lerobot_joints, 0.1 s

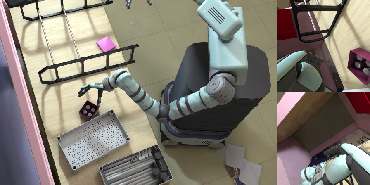R joints 54 53 4 121 -106 70 -114, 490 -120 397, -18 98 -11, 98 17 -10, 81, tips 13 -10 103, 18 89 104, 3 90 105. L joints 56 19 -6 94 144 100 117, 687 250 135, 35 65 -67, -86 51 5, 81, tips 13 10 103, 18 -89 104, 3 -90 105. Torso joints 143. Camera 624 974 1890, -9 -40 -91, -99 -3 11
{"right_j1.pos": 54.5, "right_j2.pos": 53.4, "right_j3.pos": 4.1, "right_j4.pos": 120.6, "right_j5.pos": -105.8, "right_j6.pos": 70.3, "right_j7.pos": -113.7, "right_grip.pos": 100, "right_thumb_x.pos": 12.6, "right_thumb_y.pos": -10.3, "right_thumb_z.pos": 103.3, "right_index_x.pos": 17.8, "right_index_y.pos": 89.0, "right_index_z.pos": 104.3, "right_middle_x.pos": 3.4, "right_middle_y.pos": 89.6, "right_middle_z.pos": 105.3, "left_j1.pos": 55.9, "left_j2.pos": 19.2, "left_j3.pos": -5.6, "left_j4.pos": 94.3, "left_j5.pos": 143.8, "left_j6.pos": 100.4, "left_j7.pos": 116.8, "left_grip.pos": 100, "left_thumb_x.pos": 12.7, "left_thumb_y.pos": 10.3, "left_thumb_z.pos": 103.3, "left_index_x.pos": 17.8, "left_index_y.pos": -89.0, "left_index_z.pos": 104.3, "left_middle_x.pos": 3.4, "left_middle_y.pos": -89.5, "left_middle_z.pos": 105.3, "t1.pos": 143.2}

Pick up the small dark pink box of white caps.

{"right_j1.pos": 54.6, "right_j2.pos": 53.5, "right_j3.pos": 4.1, "right_j4.pos": 120.6, "right_j5.pos": -105.7, "right_j6.pos": 70.3, "right_j7.pos": -113.6, "right_grip.pos": 100, "right_thumb_x.pos": 12.6, "right_thumb_y.pos": -10.3, "right_thumb_z.pos": 103.3, "right_index_x.pos": 17.8, "right_index_y.pos": 89.0, "right_index_z.pos": 104.3, "right_middle_x.pos": 3.4, "right_middle_y.pos": 89.6, "right_middle_z.pos": 105.3, "left_j1.pos": 55.2, "left_j2.pos": 19.3, "left_j3.pos": -6.1, "left_j4.pos": 93.6, "left_j5.pos": 146.1, "left_j6.pos": 100.6, "left_j7.pos": 123.0, "left_grip.pos": 100, "left_thumb_x.pos": 12.7, "left_thumb_y.pos": 10.2, "left_thumb_z.pos": 103.3, "left_index_x.pos": 17.8, "left_index_y.pos": -89.0, "left_index_z.pos": 104.3, "left_middle_x.pos": 3.4, "left_middle_y.pos": -89.4, "left_middle_z.pos": 105.3, "t1.pos": 142.7}
